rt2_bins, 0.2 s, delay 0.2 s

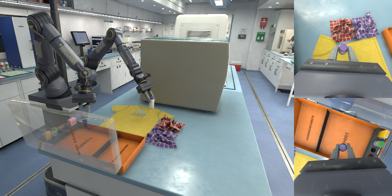R 433 -333 152, 16 -33 -93, -91 -42 -1, 22. L 657 63 146, 61 -20 -77, -31 -95 0, 31. Base. Camera 1057 -1016 579, -35 87 -34, 93 38 2

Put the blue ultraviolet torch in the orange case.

0 108 125 127 127 129 106 212 104 123 130 128 128 103 191 128 128 128
